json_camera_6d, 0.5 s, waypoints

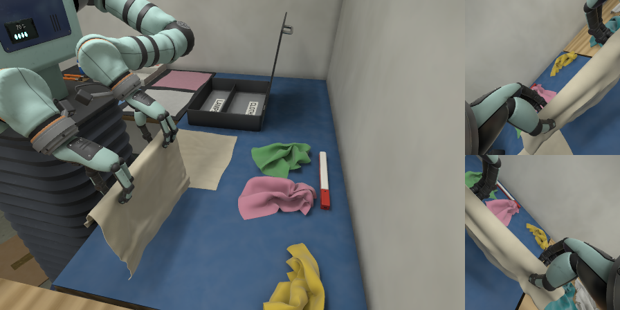R -205 66 473, 3 82 57, 97 10 -20, 22, tips 14 23 104, 17 57 105, 3 57 105. L -167 -31 610, 3 82 57, -97 -10 20, 22, tips 13 -23 104, 18 -57 105, 3 -57 105. Base. Camera 527, 0 -81 -58
{"right": {"position": [-0.205, 0.066, 0.473], "rotation": [0.224, -0.564, 0.795, 0.974, 0.100, -0.203], "gripper": 0.022, "thumb": [0.014, 0.023, 0.104], "index": [0.017, 0.057, 0.105], "middle": [0.003, 0.057, 0.105]}, "left": {"position": [-0.167, -0.031, 0.610], "rotation": [-0.221, 0.560, -0.798, -0.975, -0.105, 0.196], "gripper": 0.022, "thumb": [0.013, -0.023, 0.104], "index": [0.018, -0.057, 0.105], "middle": [0.003, -0.057, 0.105]}, "base": [0.000, 0.000, 0.000]}

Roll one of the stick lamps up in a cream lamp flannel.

{"right": {"position": [-0.239, 0.057, 0.477], "rotation": [0.224, -0.564, 0.795, 0.974, 0.108, -0.199], "gripper": 0.007, "thumb": [0.014, 0.036, 0.101], "index": [0.018, 0.048, 0.102], "middle": [0.004, 0.053, 0.103]}, "left": {"position": [-0.201, -0.040, 0.613], "rotation": [-0.220, 0.565, -0.795, -0.975, -0.109, 0.192], "gripper": 0.007, "thumb": [0.014, -0.037, 0.100], "index": [0.018, -0.049, 0.103], "middle": [0.003, -0.053, 0.103]}, "base": [0.000, 0.000, 0.000]}
